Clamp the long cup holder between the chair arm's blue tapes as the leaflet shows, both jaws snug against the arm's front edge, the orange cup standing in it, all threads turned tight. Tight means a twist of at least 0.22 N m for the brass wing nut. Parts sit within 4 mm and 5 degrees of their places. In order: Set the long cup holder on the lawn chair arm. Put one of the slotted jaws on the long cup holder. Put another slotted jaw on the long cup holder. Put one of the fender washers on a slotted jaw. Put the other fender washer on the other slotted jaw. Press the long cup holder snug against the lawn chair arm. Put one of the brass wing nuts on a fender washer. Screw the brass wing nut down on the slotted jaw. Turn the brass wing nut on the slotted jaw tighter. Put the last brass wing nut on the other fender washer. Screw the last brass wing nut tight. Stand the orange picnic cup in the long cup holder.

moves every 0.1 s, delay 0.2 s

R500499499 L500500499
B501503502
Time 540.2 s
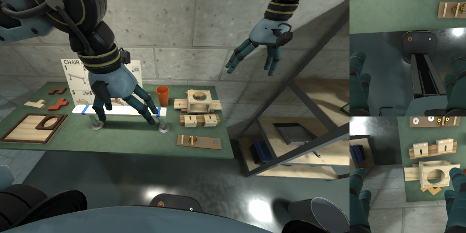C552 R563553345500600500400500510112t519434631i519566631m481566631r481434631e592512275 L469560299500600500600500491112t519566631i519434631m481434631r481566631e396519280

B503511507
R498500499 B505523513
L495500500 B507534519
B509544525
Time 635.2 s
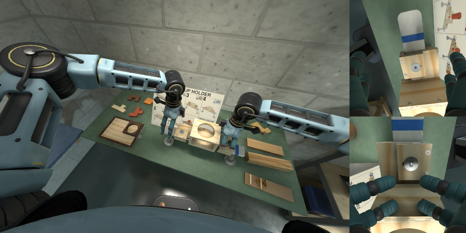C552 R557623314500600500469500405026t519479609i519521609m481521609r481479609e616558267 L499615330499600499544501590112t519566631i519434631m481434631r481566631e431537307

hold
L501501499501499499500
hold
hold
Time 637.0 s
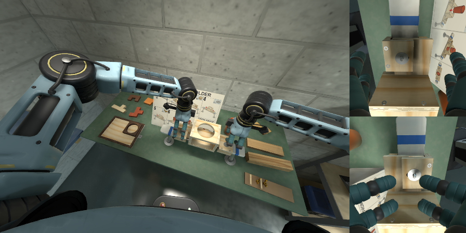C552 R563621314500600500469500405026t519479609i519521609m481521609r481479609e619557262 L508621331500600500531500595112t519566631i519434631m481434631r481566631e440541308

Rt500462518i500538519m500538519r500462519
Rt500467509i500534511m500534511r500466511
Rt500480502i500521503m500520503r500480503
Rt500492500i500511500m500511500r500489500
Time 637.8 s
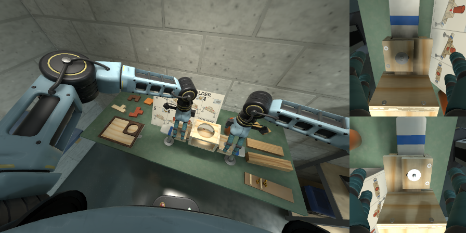C552 R563621314500600500469500405112t519434631i519565631m481565631r481435631e619557262 L508621331500600500531500595112t519566631i519434631m481434631r481566631e440541308

R499519499 L500520498e507507501
R499520499 L500521498e506508501
R499518499 L499518499
R499516499 L499516499
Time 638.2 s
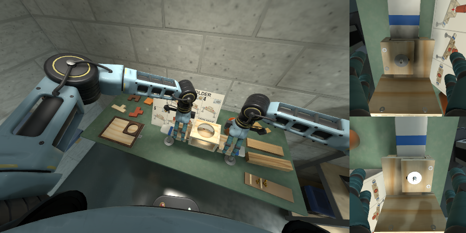C552 R563625314500600500469500405112t519434631i519566631m481566631r481434631e619558262 L509625331500600500531500595112t519566631i519434631m481434631r481566631e441542309

R499515499 L499516499
R498515498 L499516498
R499513498 L498512499
L498507499
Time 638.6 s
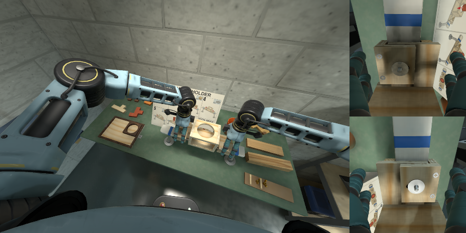C552 R563632314500600500469500405112t519434631i519566631m481566631r481434631e618561263 L509632331500600500531500595112t519566631i519434631m481434631r481566631e442545309

L499502499
hold
hold
hold
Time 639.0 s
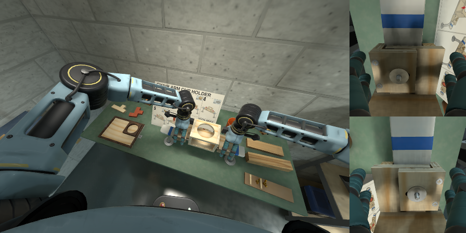C552 R563635313500600500469500405112t519434631i519566631m481566631r481434631e618562263 L509635331500600500531500595112t519566631i519434631m481434631r481566631e443547309

hold
hold
R498499500
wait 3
Rt500505500i500495500m500495500r500505500 Lt500495500i500505500m500505500r500495500
R498499498 L498499498
Rt500505500r500505500 Lt500495500i500505500m500505500r500495500
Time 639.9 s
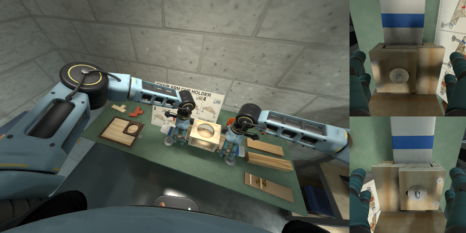C552 R563635314500600500469500405112t519434631i519566631m481566631r481434631e618562263 L509635331500600500531500595112t519566631i519434631m481434631r481566631e443547309

Rt500504500i500497500m500496500r500505500 Lt500495500i500504500m500504500r500495500
Rt500505500i500496500m500496500r500505500 Lt500495500i500505500m500505500r500495500
Rm500496500r500505500 Lt500495500r500495500
Rt500504500i500497500m500496500r500504500 Lt500496500i500504500m500504500r500496500
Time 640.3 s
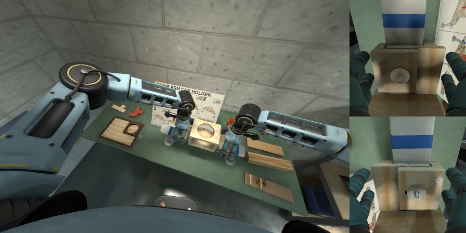C552 R563635314500600500469500405105t519440631i519561632m481561631r481440631e618562263 L509635331500600500531500595104t519560631i519440631m481440631r481560631e443547309

Rt500504500i500497500m500496500r500504500 Lt500496500i500504500m500504500r500496500
Rt500504500i500497500m500496500r500504500 Lt500501500i500504500m500504500r500496500
Rt500504500m500496500r500504500 Li500504500m500504500r500496500
Rt500499500i500497500m500496500r500504500 Li500504500m500504500r500501500
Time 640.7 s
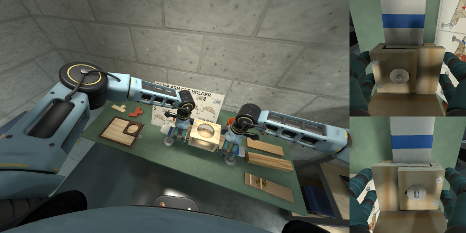C552 R563635314500600500469500405096t519445631i519557632m481556632r481445631e618562263 L509635331500600500531500595094t519555631i519445631m481445631r481555631e443547309

Rm500496500r500499500 Li500504500m500504500r500501500
Ri500497499m500496500r500499500 Li500504500m500504500
Ri500497499m500496500 Li500504500m500504500
Ri500497499m500501500 Li500499500m500504500
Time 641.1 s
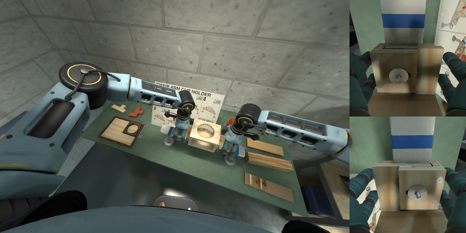C552 R563635313500600500469500405091t519446631i519554632m481552631r481447631e618562263 L509635331500600500531500595091t519557631i519449631m481449631r481554631e443547309

Ri500496500 Lt500495501i500507501m500507501r500492501
Rt500493500i500511500m500513500r500492500 Lt500494501i500508501m500508501r500490501
Ri500513500m500512500r500490500 Lt500498501i500502501m500502501r500496501
Rm500509500r500492500 Lt500505500i500492501m500492501r500504501
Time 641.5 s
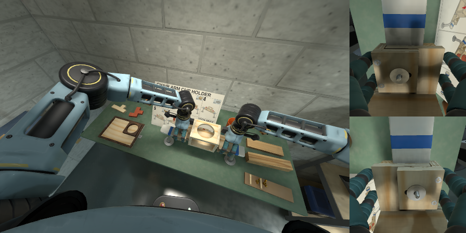C552 R563635314500600500469500405089t519445631i519550631m481551631r481446631e618562263 L509635331500600500531500595090t519556631i519450631m481451631r481554631e443547309

Ri500505500r500497500 Lt500508500i500488500m500488500r500508500
Lt500507499i500488499m500488499r500509499
Ri500499500r500501500 Lr500506499
Li500497499
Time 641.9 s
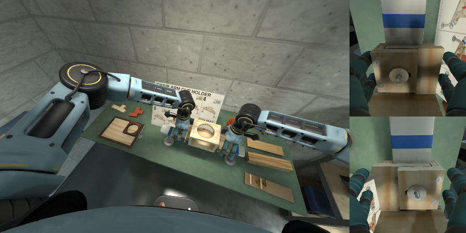C552 R563635314500600500469500405108t519438631i519563631m481562631r481437631e618562263 L509635331500600500531500595097t519558632i519445632m481445632r481556632e443547309

Lm500499500r500501500
hold
hold
R499486499 L499486499
R501473497500501500500 L495474499
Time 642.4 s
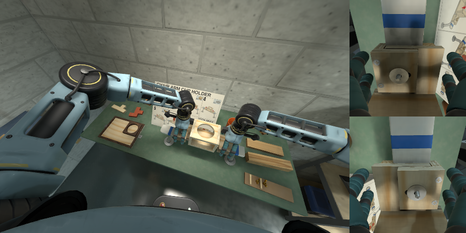C552 R563635314500600500469500405107t519438631i519562631m481562631r481438631e618562263 L509635331500600500531500595107t519562631i519438631m481438631r481562631e443547309

R512468489500506500500 L479470500
R525475479500513500500 L459475501
R537490470500522499500 L445480502
R542503467500529499500 L440482503
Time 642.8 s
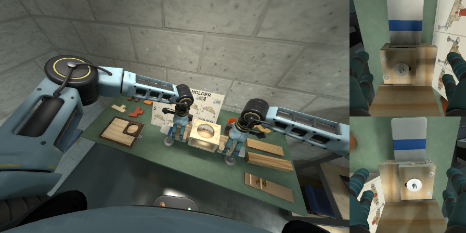C552 R565627312499600500465500406107t519438631i519562631m481562631r481438631e619559261 L505628331500600500531500595107t519562631i519438631m481438631r481562631e439543308

R542512467499533500500 L439483504
R540515469499534500500 L439484504
R537516472499535500500 L439484504e453492478
R535516473499535500500 L438485504e455493475
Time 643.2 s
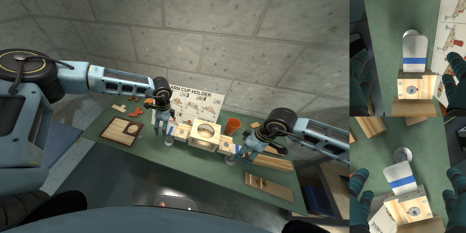C552 R580628301500600501435500424107t519438631i519562631m481562631r481438631e626557244 L485621333501600501531499595107t519562631i519438631m481438631r481562631e421538305

R534516473499535500500 L438484503
R534516473500535499500 L441485503
R533518474500535499500 L449487502
R533520474500535499500 L460490502
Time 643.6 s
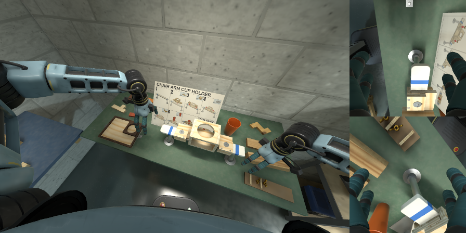C552 R593634292499600500409499459107t519438631i519562631m481562631r481438631e628554229 L463615334501600500531499595107t519562631i519438631m481438631r481562631e403536296

R534524474500535500500e497496478 L475494501
R534529474500535500500e497498482
R532537476500533500500e499500490
R528542478499530500500e500502501
